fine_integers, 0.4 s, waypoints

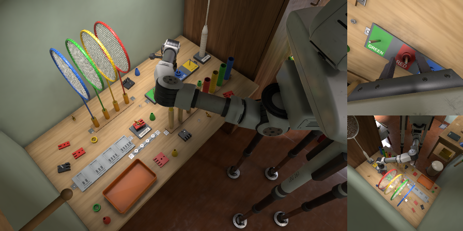R 616 -426 67, 18 0 -98, 1 -100 0, 52. Base. Camera 574 429 1092, 0 -52 -85, -100 0 0
61617,-42615,6699,-31288,-177,-2781,5215,0,0,0

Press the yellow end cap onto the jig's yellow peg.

64085,-38583,10842,-31353,-211,-2786,5216,-7,8,0
